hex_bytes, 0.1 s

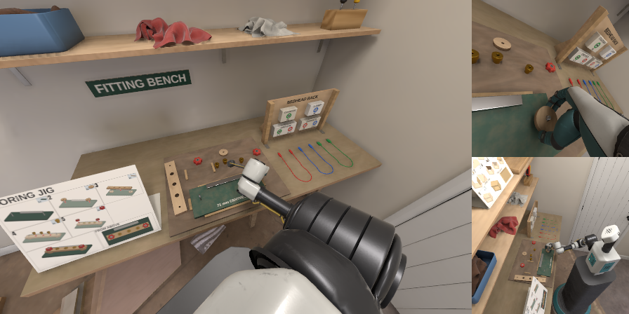R 91 631 456, 0 100 1, 35 0 93, 46, tips 15 15 124, 24 76 125, 6 75 125, -10 42 56, -22 42 51. Base. Head -42 46. Camera 699, 0 72 69, 100 0 0

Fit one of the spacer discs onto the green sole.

8027F9822800800800ACA800800800800800800800800800800800800800800800800800800800800
